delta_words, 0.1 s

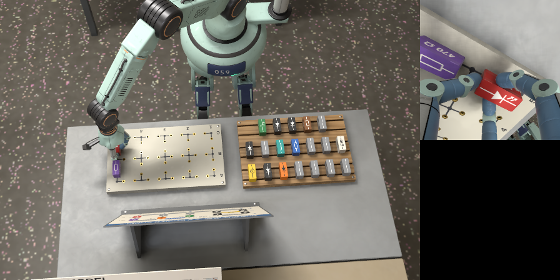R -341 1648 830, 0 100 0, -8 0 100, 22, tips 0 -20 145, 17 8 144, -18 9 144. Base. Camera 2478, -1 89 46, 100 1 0

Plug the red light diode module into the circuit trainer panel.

R down 15 away 4 tipright 1 close 16t500518491i477490486m523489487 B500500500
